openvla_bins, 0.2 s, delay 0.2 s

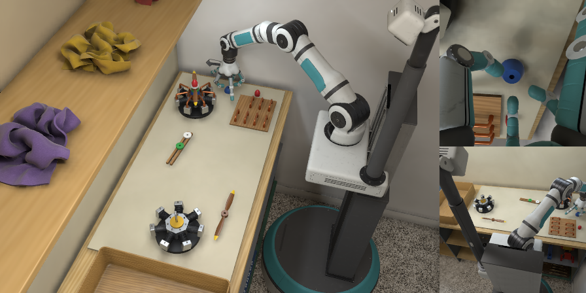R 44 -301 2215, 0 67 74, 90 -31 29, 47, tips 0 -32 133, 111 -36 131, 19 25 132, -19 26 133, -110 -35 132. Base. Camera 1487, 0 -67 -74

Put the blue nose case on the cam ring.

128 134 135 128 128 128 77 128 128 128 128 128 128 128 128 128 128 128 128 128 128 128 128 128 128
